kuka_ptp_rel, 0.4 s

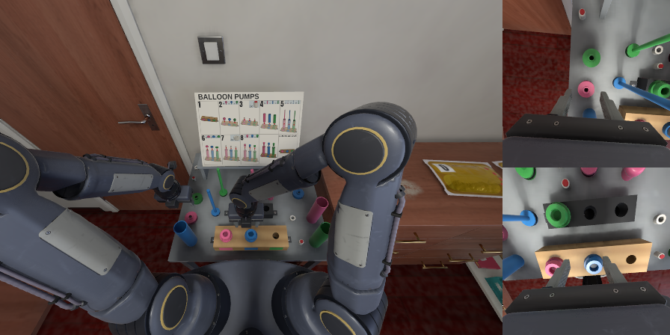R joints -41 40 2 120 -27 37 66, 299 16 106, 0 0 -100, 1 -100 0, 62. L joints -4 16 -13 128 -34 27 20, 376 259 123, 17 0 -98, 0 -100 0, 53. Torso joints 515. Base. Camera 47 0 744, 63 0 -78, 0 -100 0

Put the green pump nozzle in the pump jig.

R: PTP_REL {A1 3.44, A2 7.89, A3 1.32, A4 -15.57, A5 0.94, A6 6.95, A7 -5.36}
L: PTP_REL {A1 -0.06, A2 -0.08, A3 -0.05, A4 0.13, A5 -0.09, A6 -0.07, A7 0.10}
